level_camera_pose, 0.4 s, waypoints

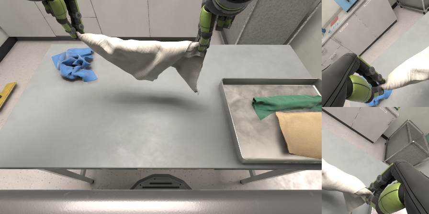R 103 239 333, 0 100 1, 16 -1 99, 0, tips 18 32 123, 23 45 124, 5 43 123, -10 43 56, -22 42 51. L -223 242 386, 0 100 1, -15 1 -99, 0, tips 15 -35 126, 27 -49 125, 6 -50 127, -10 -43 56, -22 -41 51. Base. Head 0 58. Camera 1325, 0 85 53, 100 0 0
R526560333500600501516499599000t500500500i500500500m500500500r500500500l500500500 L444560347500600501485501401000t500500500i500500500m500500500r500500500l500500500 B500500500 E500500

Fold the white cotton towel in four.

R527547326499600501505499600000t500525490i496488495m499491495l501499500 L445548333500600500485500401000t504466485i493513494m498517491
